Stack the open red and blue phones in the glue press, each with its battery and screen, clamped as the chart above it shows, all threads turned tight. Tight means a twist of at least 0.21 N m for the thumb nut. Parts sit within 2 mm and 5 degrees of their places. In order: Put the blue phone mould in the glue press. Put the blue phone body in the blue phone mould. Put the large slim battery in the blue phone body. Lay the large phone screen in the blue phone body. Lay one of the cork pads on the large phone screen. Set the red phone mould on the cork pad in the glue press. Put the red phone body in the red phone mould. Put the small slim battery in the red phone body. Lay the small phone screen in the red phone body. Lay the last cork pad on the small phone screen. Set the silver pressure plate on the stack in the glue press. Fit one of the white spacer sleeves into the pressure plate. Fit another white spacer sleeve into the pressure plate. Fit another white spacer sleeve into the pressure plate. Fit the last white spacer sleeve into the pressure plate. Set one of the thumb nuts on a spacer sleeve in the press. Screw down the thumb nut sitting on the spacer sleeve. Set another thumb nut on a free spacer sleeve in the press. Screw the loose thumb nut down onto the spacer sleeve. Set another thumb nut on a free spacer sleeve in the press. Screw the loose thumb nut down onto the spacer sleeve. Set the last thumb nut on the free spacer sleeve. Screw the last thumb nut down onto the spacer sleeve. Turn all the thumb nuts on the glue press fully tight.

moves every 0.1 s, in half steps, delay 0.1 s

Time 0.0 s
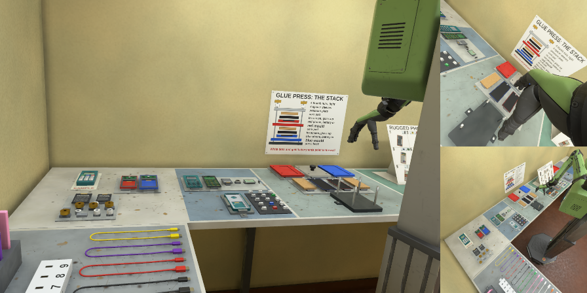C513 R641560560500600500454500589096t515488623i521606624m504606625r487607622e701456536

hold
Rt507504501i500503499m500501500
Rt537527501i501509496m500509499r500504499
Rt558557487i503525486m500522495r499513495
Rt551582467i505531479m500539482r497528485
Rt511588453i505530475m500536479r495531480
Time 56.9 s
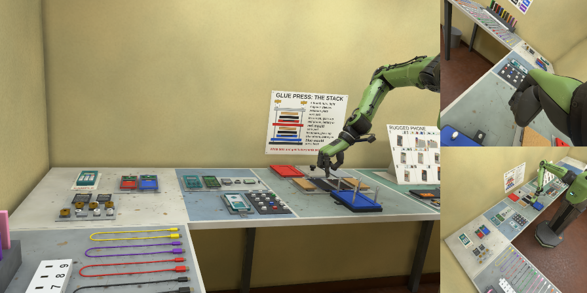C513 R601591549495600500404495472000t521544580i517548624m506543575r490540566e664499602

B567501518
B570501519
B572501519
B573501519
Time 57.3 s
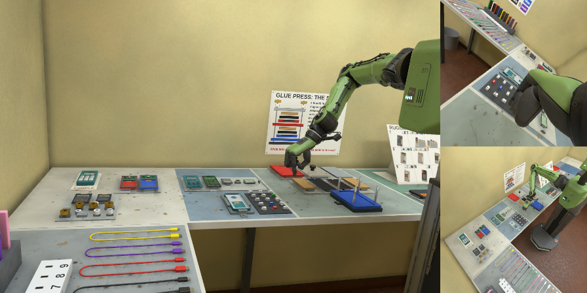C513 R568591544495600500406495467000t521544580i517548624m506543575r490540566e628499600

B574502520
B574502520
B573501518
B570501517
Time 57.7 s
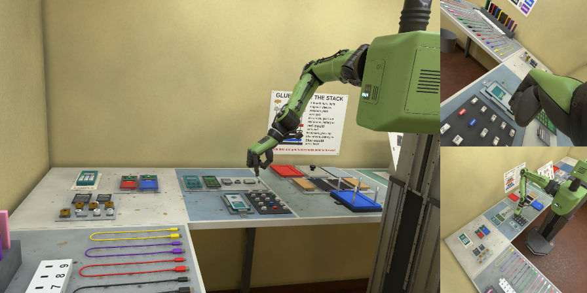C513 R532591536496600500408496462000t521544580i517548624m506543575r490540566e589498595

B568501519
B565501518
B562501516
B557501515
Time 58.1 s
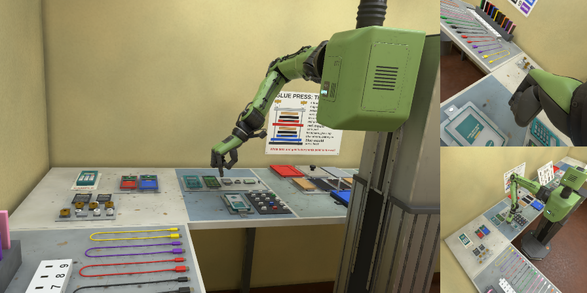C513 R501591528496600499410496457000t521544580i517548624m506543575r490540566e555498590

B552501514
B546501511
B539501510
B533501508
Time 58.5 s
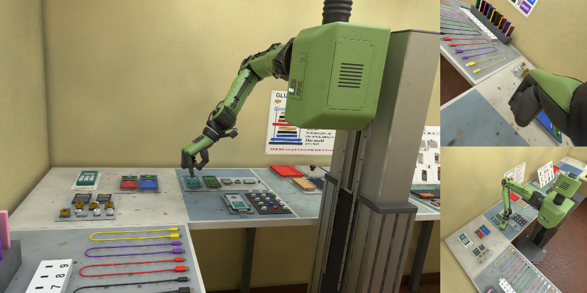C513 R479591520496600499412496453000t521544580i517548624m506543575r490540566e530498584

B526500506
B519500503
B511500503
hold
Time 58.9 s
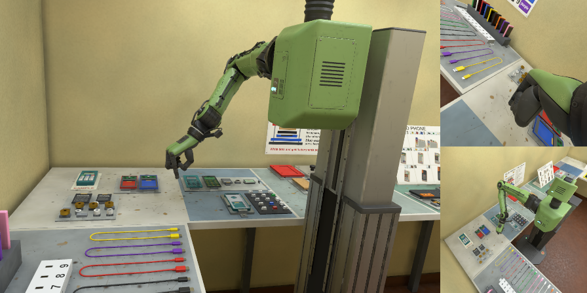C513 R470591517496600499412496452000t521544580i517548624m506543575r490540566e520498582

hold
R499500503 B500500500
R479506521501504497500
R454514545501508497500
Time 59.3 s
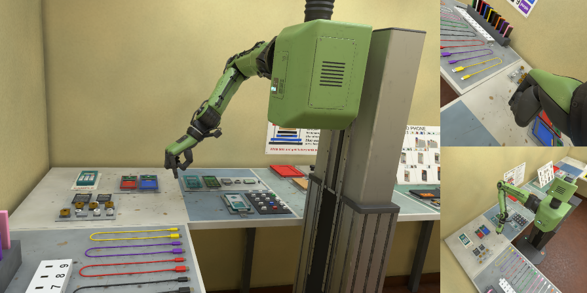C513 R468591519496600499412496453000t521544580i517548624m506543575r490540566e518497581

R436516562500510496500
R429510571500510496500
R424500575503510497500
R421492573501512497500
